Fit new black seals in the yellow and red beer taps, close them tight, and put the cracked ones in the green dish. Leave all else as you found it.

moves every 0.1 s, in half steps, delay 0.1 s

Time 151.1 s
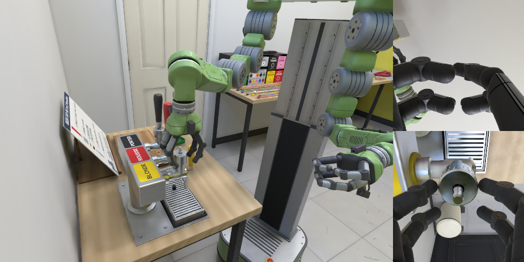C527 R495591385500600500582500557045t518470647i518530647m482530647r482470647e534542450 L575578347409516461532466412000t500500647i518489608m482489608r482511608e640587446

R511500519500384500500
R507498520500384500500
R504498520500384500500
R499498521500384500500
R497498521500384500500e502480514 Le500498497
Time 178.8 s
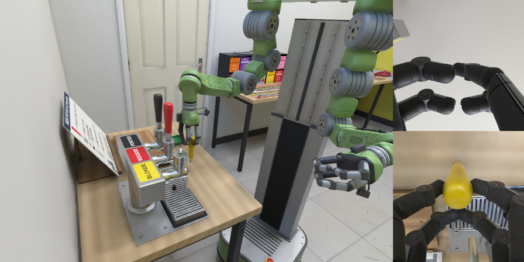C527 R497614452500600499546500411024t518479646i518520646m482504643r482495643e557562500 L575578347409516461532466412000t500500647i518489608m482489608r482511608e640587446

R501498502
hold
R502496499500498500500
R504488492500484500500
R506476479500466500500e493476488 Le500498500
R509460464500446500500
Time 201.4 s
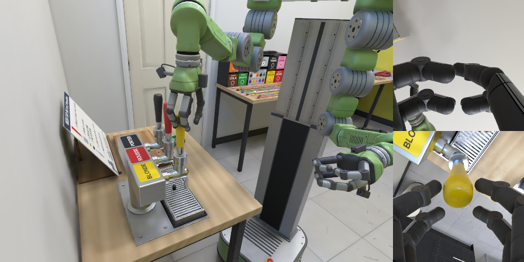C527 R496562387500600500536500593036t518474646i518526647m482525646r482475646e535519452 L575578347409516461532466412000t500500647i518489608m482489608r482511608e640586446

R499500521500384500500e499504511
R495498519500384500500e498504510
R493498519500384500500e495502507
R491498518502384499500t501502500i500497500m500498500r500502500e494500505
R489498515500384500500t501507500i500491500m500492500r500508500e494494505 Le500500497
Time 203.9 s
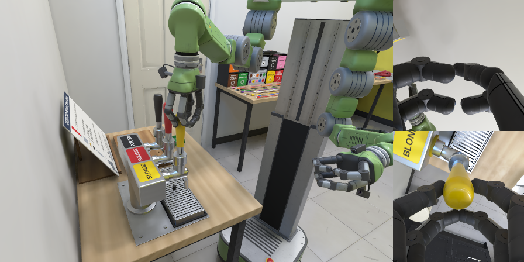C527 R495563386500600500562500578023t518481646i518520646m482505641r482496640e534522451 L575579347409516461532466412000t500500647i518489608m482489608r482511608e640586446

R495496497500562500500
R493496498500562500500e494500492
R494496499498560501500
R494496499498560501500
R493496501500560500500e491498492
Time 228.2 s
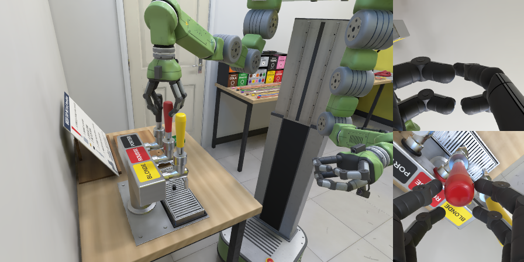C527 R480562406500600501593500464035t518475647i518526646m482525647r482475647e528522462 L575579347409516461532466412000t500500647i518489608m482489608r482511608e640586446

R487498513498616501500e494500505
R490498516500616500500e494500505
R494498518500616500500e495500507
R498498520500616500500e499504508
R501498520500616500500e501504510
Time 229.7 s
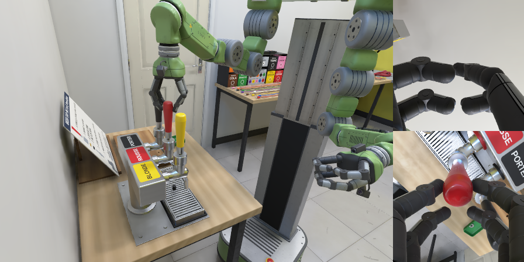C527 R482561415500600500402500519028t518478647i518522646m482517646r482483646e531526468 L575578347409516461532466412000t500500647i518489608m482489608r482511608e640586446

Rt500529484i500461477m500467479r500533479
Ri500463479m500478487r500522487
R497496503500474500500t500531485i500459477m500476486r500524486
R488496502500428500500
R483496501499394498500
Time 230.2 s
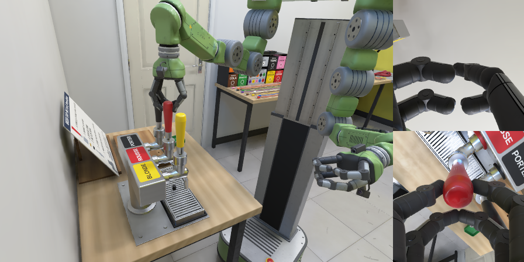C527 R482562415500600500400500509024t518480645i518520645m482505640r482495640e531526468 L575578347409516461532466412000t500500647i518489608m482489608r482511608e640586446

R482496497499382498500m500476485
R484496493498380501500
R487496490498380501500
R490496488498380501500e491486489
R491496486500380500500e488494486
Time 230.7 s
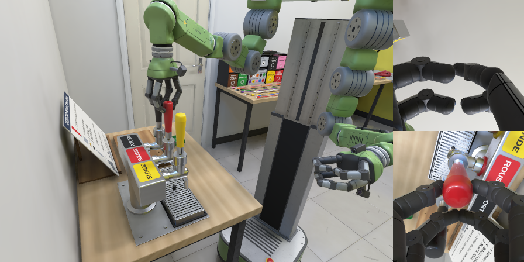C527 R478562413500600500443500418024t518480646i518520645m482505640r482495640e529521467 L575578347409516461532466412000t500500647i518489608m482489608r482511608e640586446

R496496485500380500500e491496486
R500496484500380500500e493498485 Le500498497
R503496485497380500500e497498487
R507496486497380500500e499496490
R511496488500380500500e502496490
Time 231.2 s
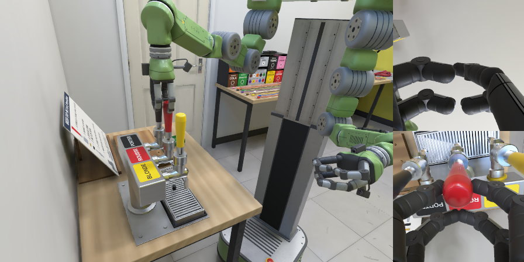C527 R477562408500600500544500410024t518480646i518520645m482505640r482495640e527520464 L575578347409516461532466412000t500500647i518489608m482489608r482511608e640586446

R514496488500380500500e505498491
R516496492500380500500e506500495
R519496497500380500500e509502498
R521500503500380500500e510504502
R521498506500378500500e511502504
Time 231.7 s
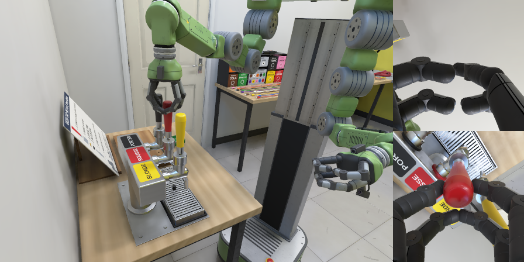C527 R481561406500600500600500495024t518480646i518520645m482505640r482495640e529520462 L575579347409516461532466412000t500500647i518489608m482489608r482511608e640586446

R518498509500378500500e509504505
R517498512500380500500e508504506
R514498514500380500500e508506509
R511498517500380500500e508506509
R507498520500380500500e505504512
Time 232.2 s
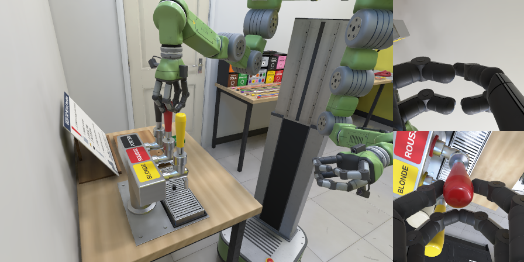C527 R485561408500600500552500586024t518480646i518520645m482505640r482495640e532521464 L575579347409516461532466412000t500500647i518489608m482489608r482511608e640585446

R504498520500380500500e505502512
R501494517500404500500e503494510 Le500500500
R502486512500450500500e498492501
R501478504
R501476502
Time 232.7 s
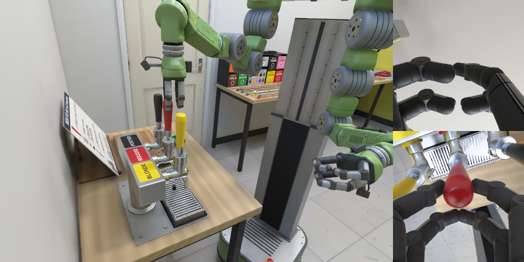C527 R485560411500600500479500598024t518480646i518520645m482505640r482495640e533521467 L575579347409516461532466412000t500500647i518489608m482489608r482511608e640586446

R501476502
R503480503
R503484503
hold
hold
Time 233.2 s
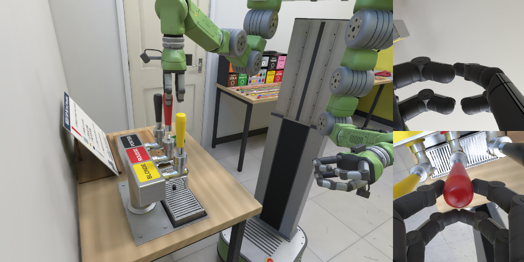C527 R486555411500600500480500598024t518480646i518520645m482505640r482495640e533517467 L575578347409516461532466412000t500500647i518489608m482489608r482511608e640586446

hold
R503492513500516500500
R507490528500534500500
R517500543500556500500i499458475r500525484
R525520549500574500500
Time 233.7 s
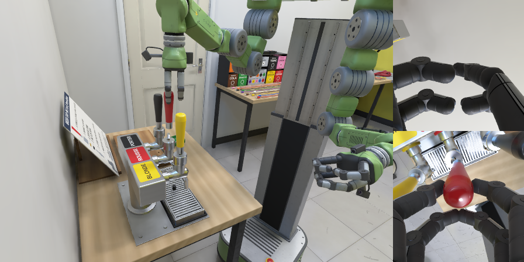C527 R486554414500600500495500600024t518480646i518520645m482505640r482495640e534517469 L575579347409516461532466412000t500500647i518489608m482489608r482511608e640586446

R531550550500592500500
R531576547500606500500
R527590542502612499500
R523594540502614499500
R519596544502616499500e525582536 Le500500497
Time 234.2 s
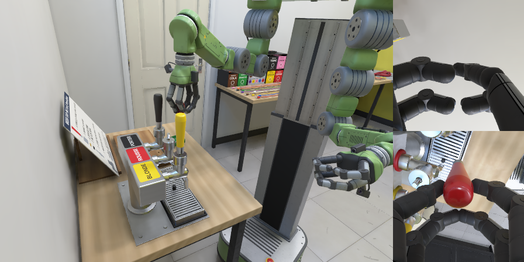C527 R494573427500600500580500559024t518480646i518520645m482505640r482495640e542539480 L575578347409516461532466412000t500500647i518489608m482489608r482511608e640586446

R515596550500616500500e530572543 Le500500497
R513592557500616500500e533558548
R510590562500616500500e531562547 Le500504497
R507588567502616499500e529570544 Le500500497
R504586567502612499500e526572541 Le500494500
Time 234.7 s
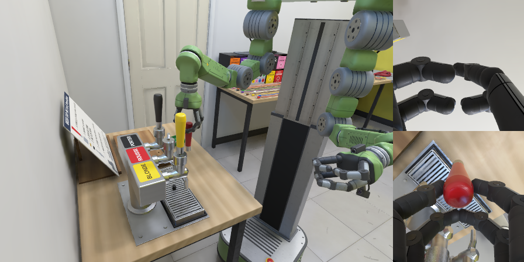C527 R497597441500600500593500462024t518480646i518520645m482505640r482495640e550557492 L575578347409516461532466412000t500500647i518489608m482489608r482511608e640586446

R503580560501600502500e525566536 Le500496500
R504574549501586502500e523556530 Le499498498
R501568533500562500500e517544520 Le499500498
R500564518500540500500
R501552507500518500500
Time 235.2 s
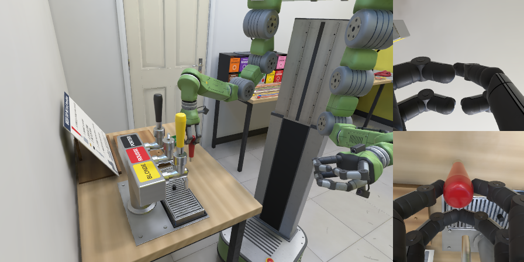C527 R497615451500600500551500414024t518480646i518520645m482505640r482495640e555569498 L575579347409516461532466412000t500500647i518489608m482489608r482511608e640586446

R501542502500506500500
R501528502
R501516502
R501508502
R501508502
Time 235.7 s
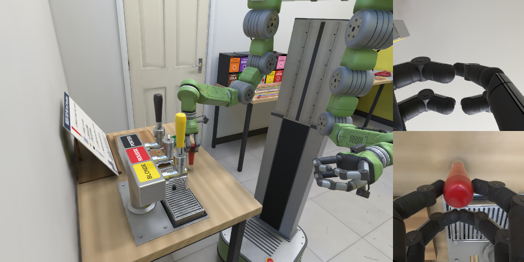C527 R497624452501600500547500412024t518480646i518520645m482505640r482495640e556573499 L575579347409516461532466412000t500500647i518489608m482489608r482511608e640586446

R501508502t501530486i499458475
R501508502i499458475
R501504502i499458475
Ri499458475
Ri499458475
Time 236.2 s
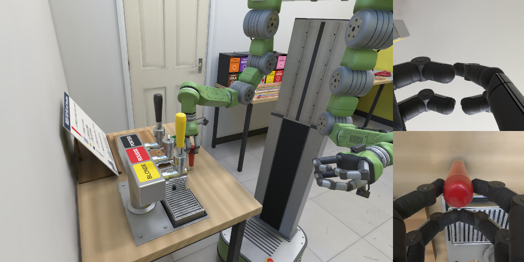C527 R497626452500600500547500412024t519480646i518520645m482505640r482495640e556573499 L575578347409516461532466412000t500500647i518489608m482489608r482511608e640586446

hold
R501502502t499523490i499467483m500481489r500519489
Rt500508497i500488496m500493497r500507497
Rt500499500i500500501m500501500r500499500
R501500502i500501500
R501498502t500499500i500501500m500501500r500499500
R501488502t500498500i500502500m500501500r500499500
R501476502t500495500i500505500m500508501r500492501
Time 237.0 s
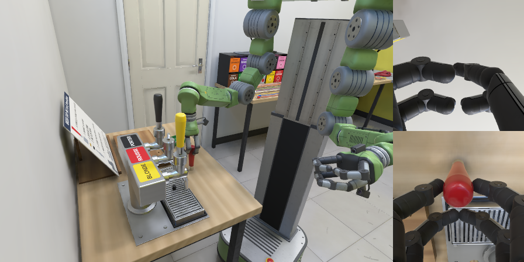C527 R497626452501600500547500412029t519478646i518523646m482507641r482493641e556573499 L575579347409516461532466412000t500500647i518489608m482489608r482511608e640586446

R500458503t500488500i500512500m500519504r500480504
R501446502498504501500t500498500i500503500m500513504r500487504
R500436500498520501500t500496500i500505500m500514503r500486503
R498430494500538500500t499500500i500501500m500509502r500491502
R493420480502560499500i500501500
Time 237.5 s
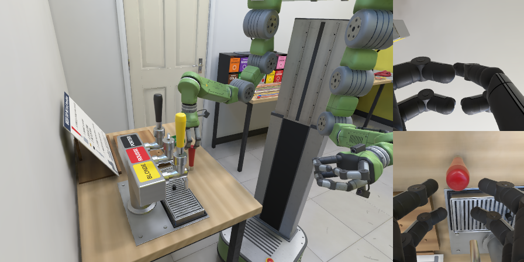C527 R497615452500600499542499409044t519470646i518530646m482523645r482477645e556570499 L575578347409516461532466412000t500500647i518489608m482489608r482511608e640586446

R491412464502576499500m500504501e470442467 Le499500498
R491406448500588500500r500498500e468422462 Le499500498
R491406440500594500500e468414459 Le499500498
R491408432500598500500e466414453 Le499500498
R488414429500598500500e464418447 Le499500498
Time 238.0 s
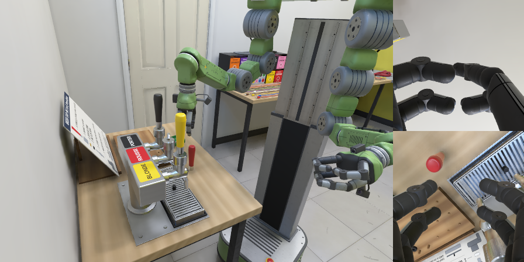C527 R495593441500600500476500403046t518469647i518531646m482530647r482469646e549555491 L575578347409516461532466412000t500500647i518489608m482489608r482511608e640586446

R480426426500594500500e460428442 Le499500498
R473442427498588501500e456442441
R463464434498578501500e458454446 Le500498500
R460484445497568500500e457470452
R461500460497554500500
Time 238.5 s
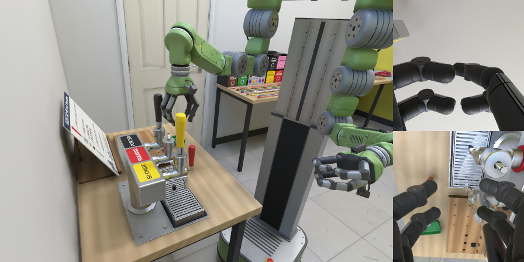C527 R489576422500600501413500450046t518469647i518531646m482531647r482469646e538537476 L575578347409516461532466412000t500500647i518489608m482489608r482511608e640585446

R467506473498542501500
R476508484498530501500
R485508492498520501500
R493504498
hold
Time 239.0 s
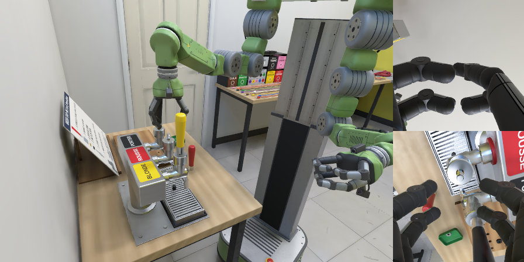C527 R481577415501600500401501484046t518469647i518531646m482531647r482469646e531536469 L575578347409516461532466412000t500500647i518489608m482489608r482511608e640586446

hold
hold
hold
R503516503500502500500
R503530503500506500500
R503540503500508500500
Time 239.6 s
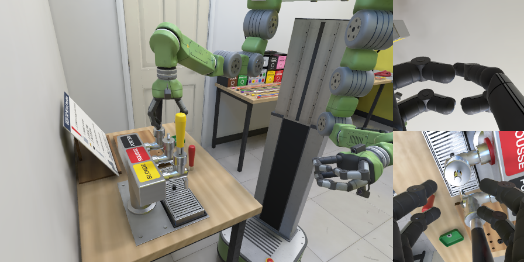C527 R481579415500600500401500485046t518469647i518531646m482531647r482469646e531539469 L575578347409516461532466412000t500500647i518489608m482489608r482511608e640586446

R501540502500506500500
R503542503500506500500
R503538503498506501500t500503500i500498500m500497500r500503500
R503530503498506501500t500508500i500492500m500492500r500508500
R503520503t500512500i500489500m500488500r500512500
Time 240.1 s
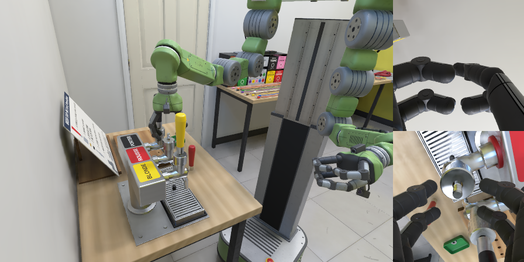C527 R481588415500600500400500491045t518470647i518531646m482530647r482470646e532545469 L575578347409516461532466412000t500500647i518489608m482489608r482511608e640586446

R501510502t500502500i500492500m500497500r500507500
Rt500514495i500481494m500483493r500517494
Rt500528487i500462481m500466481r500533482
Rt500538479i500450468m500456470r500542470
R498502504500492500500t500537480i500451469m500471480r500528480
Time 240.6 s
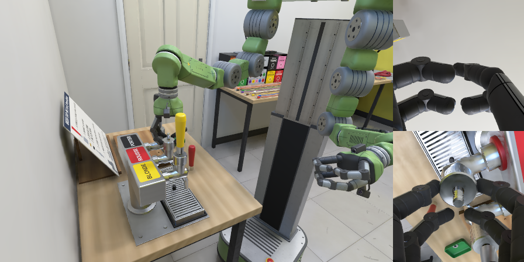C527 R481591414500600499400500492035t518475646i518525646m482507640r482493640e532547470 L575578347409516461532466412000t500500647i518489608m482489608r482511608e640586446

R493500504500454500500t500540479i500448468m500471481r500529481
R486500502500412500500
R485500497500390500500e489468493 Le499498498
R484500493501384502500
R487500490501382502500
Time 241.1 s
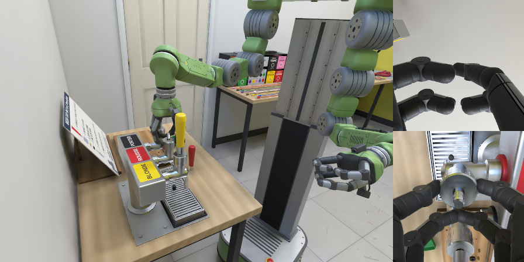C527 R479591413500600499422500437033t518476646i518525646m482504639r482495640e531542469 L575578347409516461532466412000t500500647i518489608m482489608r482511608e640586446

R488500489500382500500
R491500486500384500500
R494500484500384500500
R499500483498384501500e498472488 Le499500498
R503500485498384501500e499482490
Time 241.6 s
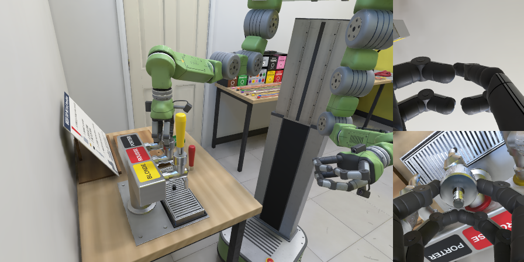C527 R477591410501600500505500400033t518476646i518525646m482504639r482495640e529537466 L575578347409516461532466412000t500500647i518489608m482489608r482511608e640586446

R506500485498384501500e502490490
R510500487500382500500e505498493
R514500488500382500500e506500495
R516500492498384501500e509506498
R517500496498384501500e510504499
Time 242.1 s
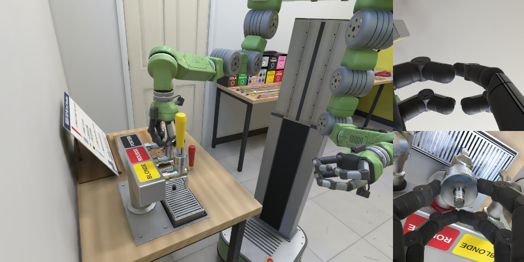C527 R479591407500600500588500453033t518476646i518525646m482504639r482495640e530534464 L575578347409516461532466412000t500500647i518489608m482489608r482511608e640586446

R519500497500384500500e510506502
R520500502500382500500
R519500505500382500500e512504508
R518500509499384498500e512506511
R516500513499384498500e509510511
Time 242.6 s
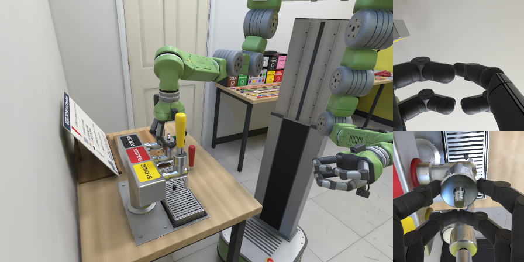C527 R483591407500600500586500551033t518477646i518526646m482504639r482495640e533535465 L575578347409516461532466412000t500500647i518489608m482489608r482511608e640586446

R513500515500382500500e512504514 Le499500498
R511500517500382500500e509500514
R508500519500384500500e506502513
R504500520499384498500e503500513 Le500500500
R499500521499382498500e501502510
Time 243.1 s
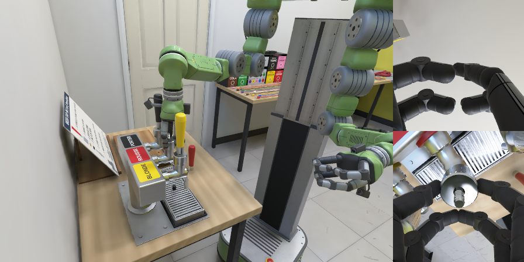C527 R485591410500600500500500600033t518476646i518526646m482504639r482495640e535536469 L575578347409516461532466412000t500500647i518489608m482489608r482511608e640585446

R495500519500384500500t500530486i500457478m500477485r500524485e498502507
R491500518500384500500t500511497i500484496m500491496r500509496e495502504
R492500515500400500500t500499500i500500501m500500501r500500501e494502502
R498502507502476499500t500499500i500501500m500501500r500499500
R509502498502558499500t500499499i500501499m500501499r500499499
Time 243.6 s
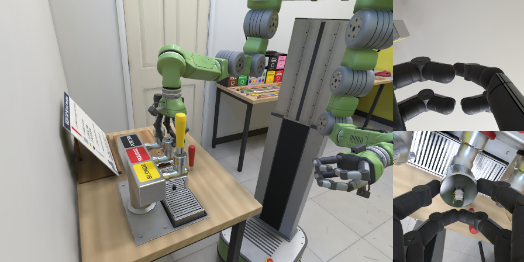C527 R484591414500600499416500554036t518474646i518527647m482505641r482494641e535536471 L575579347409516461532466412000t500500647i518489608m482489608r482511608e640586446

R512500490500606500500t500499500i500502500m500501499r500499499
R511498488500616500500t500496500i500505500m500508501r500492501e501512492
R507498486500616500500t500494500i500506500m500517504r500483504
R506498485500616500500i500504500m500519505r500482505
R500498484500616500500t500499500i500499500m500515504r500486504
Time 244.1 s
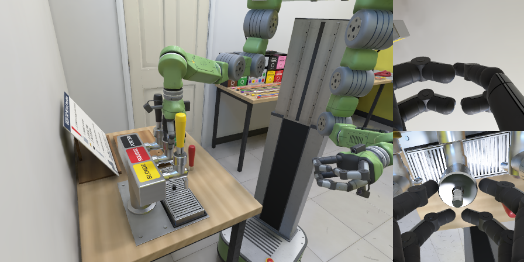C527 R486591411500600500488500599048t518468646i518533646m482517643r482481643e535541469 L575578347409516461532466412000t500500647i518489608m482489608r482511608e640586446

R497498484500616500500t500502500r500492502
R493498485500614500500m500505501
R491498489500616500500m500503501
R488498492500616500500r500498500
R485498494501616502500
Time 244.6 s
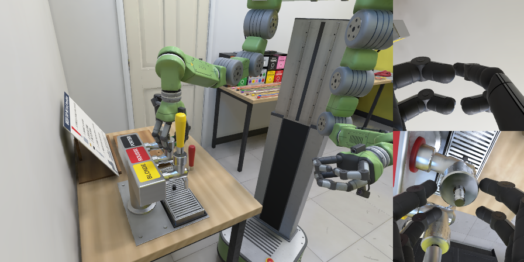C527 R484591407501600500572499569046t518469646i518531646m482529646r482471646e533543465 L575579347409516461532466412000t500500647i518489608m482489608r482511608e640586446

R485498497501616502500
R484498500498614501500
R484500506498614501500
R484498508500616500500
R486498512500616500500
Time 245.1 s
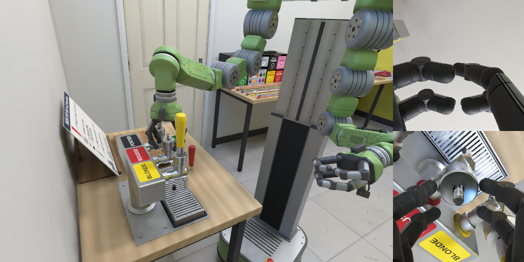C527 R480591406500600500597500474046t518469646i518531646m482530646r482469646e529547463 L575578347409516461532466412000t500500647i518489608m482489608r482511608e640586446

R489498515500616500500
R491500518500616500500
R494498518500614500500
R497498518500614500500
R501498520500616500500
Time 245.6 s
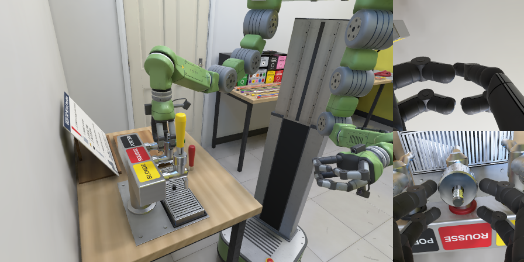C527 R477591409500600500527500404046t518469646i518531646m482530646r482469646e527550464 L575578347409516461532466412000t500500647i518489608m482489608r482511608e640586446

R504500520500616500500
R508500519500616500500e506506510 Le500500497
R511498517500614500500e510494512 Le500500497
R514498514500614500500t500502500i500497500m500498500r500502500e510496509
R517498512500616500500t500507500i500492500m500492500r500508500e509506508
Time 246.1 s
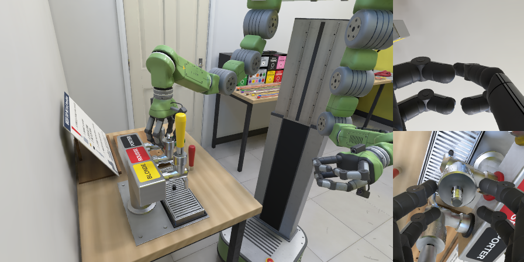C527 R478591413500600500432500427046t518469646i518531646m482530646r482469646e529553467 L575579347409516461532466412000t500500647i518489608m482489608r482511608e640586446

R518498509500608500500t500511500i500488500m500488500r500511500
R512500505500570500500t500505500i500496500m500496500r500504500
R504500502500528500500t500512496i500479493m500483494r500517494
R500500503t500526488i500460480m500467482r500534482
Rt501536480i500449467m500457471r500543471
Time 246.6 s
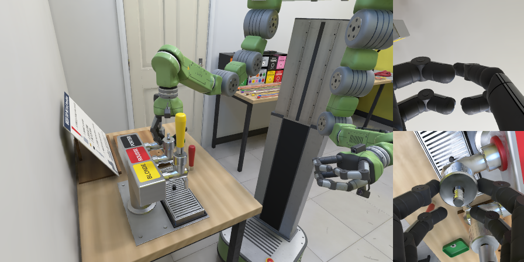C527 R481591415500600500400500491036t518474647i518526647m482519645r482480645e531555468 L575578347409516461532466412000t500500647i518489608m482489608r482511608e640586446

R500498503500492500500t501535482i500452470m500473482r500527482
R493496501500452500500t500537482i500450470m500474484r500526484
R487496497500410500500t499535483i500451472m500475485r500525486
R485496494500386500500t499535484i500452473m500476486r500524486
R487496490500382500500t500534484i500453474
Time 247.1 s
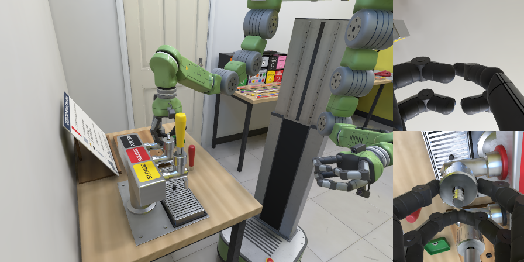C527 R479591414500600500413500450034t518475646i518525646m482505640r482495640e529552467 L575578347409516461532466412000t500500647i518489608m482489608r482511608e640586446

R488496489498380501500
R491496486497380500500i500454475m500477486r500523486
R494496484499382498500
R499496483500382500500t500533485r500522486
R504496483498380501500
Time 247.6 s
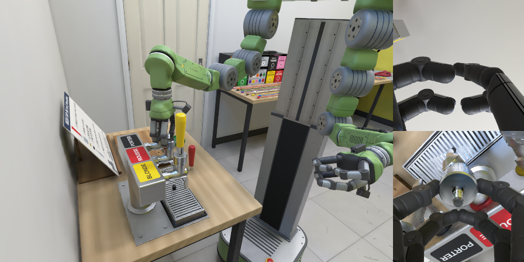C527 R477591411501600500490500400034t518475646i518525646m482505640r482495640e528548465 L575578347409516461532466412000t500500647i518489608m482489608r482511608e640586446

R508496485498380501500e504474492 Le499500496
R510496487500380500500
R514496488500380500500
R516496492500382500500
R517496496500382500500
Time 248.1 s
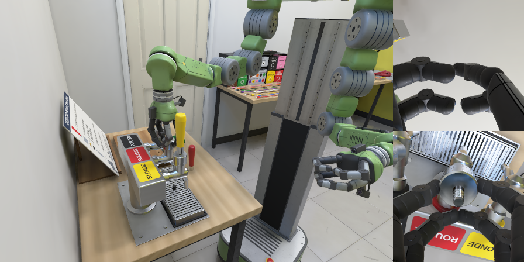C527 R479591406500600500588500453034t519475646i518525646m482505640r482495640e530541464 L575578347409516461532466412000t500500647i518489608m482489608r482511608e640586446

R518498500500380500500
R519498505499380498500
R519496507500380500500
R517498512500380500500
R514498514500380500500e513480513 Le502500496
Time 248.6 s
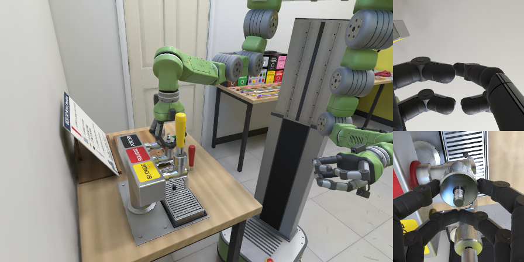C527 R483591406500600500590500545034t519476646i518526646m482505640r482495640e532539465 L575579347409516461532466412000t500500647i518489608m482489608r482511608e640586446

R511498517500380500500e512476514 Le502500496
R508496519500380500500e509490514
R504496520500382500500e506500513
R499498521500382500500e502504512
R497498521500380500500t500525490i501463484m500483490r500517490e501498510
